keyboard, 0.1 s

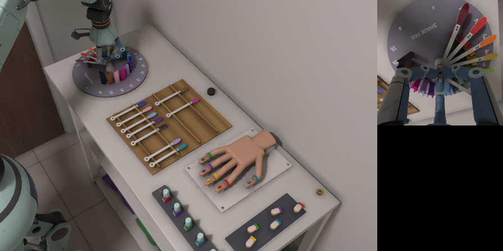R -277 974 1107, 0 100 0, 34 0 94, 10, tips 0 -12 133, 11 6 133, -12 7 133. Base. Camera 1829, 0 77 64, 100 0 0

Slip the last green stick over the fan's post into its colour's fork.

> f2 x10
